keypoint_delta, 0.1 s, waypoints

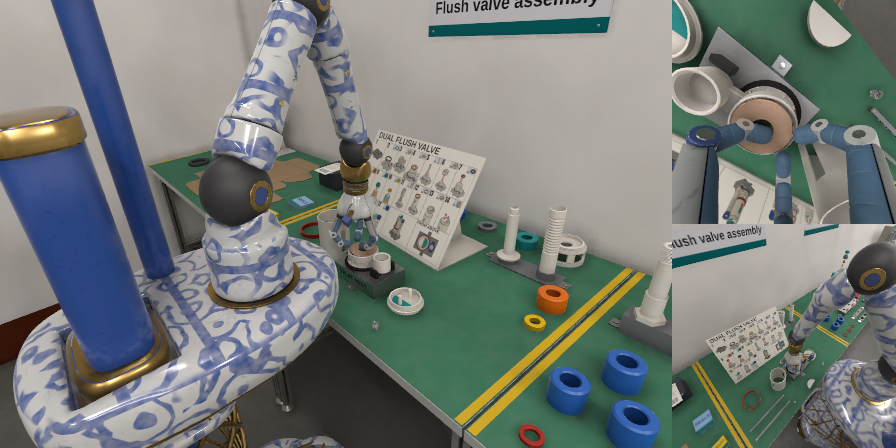R 9 514 891, -6 100 3, -71 -6 70, 26, tips 0 -23 133, 18 9 133, -18 9 132. Base. Camera 593, -4 45 89, 100 8 0

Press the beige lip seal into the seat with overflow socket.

R499494501505500495499500501t500499500i502502500m499502500 B501500500
